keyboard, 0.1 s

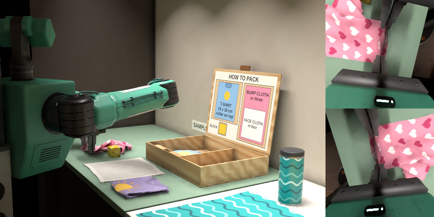R -317 459 1805, -8 97 22, 87 -4 49, 4. L -365 458 1893, 18 95 -26, -88 3 -48, 2. Base. Camera 493, 0 15 99, 100 0 0

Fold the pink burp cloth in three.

R> a3 f1 s1 x1 L> a3 f2 s2 j1 x1
